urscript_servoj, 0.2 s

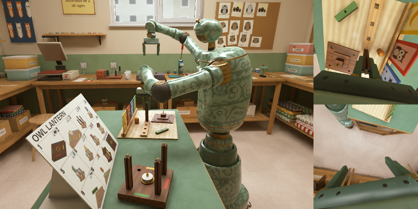R joints 153 45 -122 78 -105 131 -146, 505 -341 396, 1 2 -100, 82 57 2, 110. L joints 87 34 -77 109 -142 122 124, 470 129 109, 0 0 -100, 100 6 0, 17. Torso joints 259. Base. Camera 289 1186 481, 11 -94 -31, -99 -11 0
servoj([2.6720, 0.7925, -2.1276, 1.3650, -1.8394, 2.2938, -2.5452]) # right
rq_move(0) # right
servoj([1.5212, 0.5945, -1.3362, 1.8999, -2.4731, 2.1372, 2.1604]) # left
rq_move(215) # left
set_torso([0.259])
set_base([0.000, 0.000, 0.0000])

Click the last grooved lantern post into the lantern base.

servoj([1.5754, 0.5991, -1.3230, 1.9064, -2.4421, 2.1806, 2.1435]) # left
rq_move(254) # left
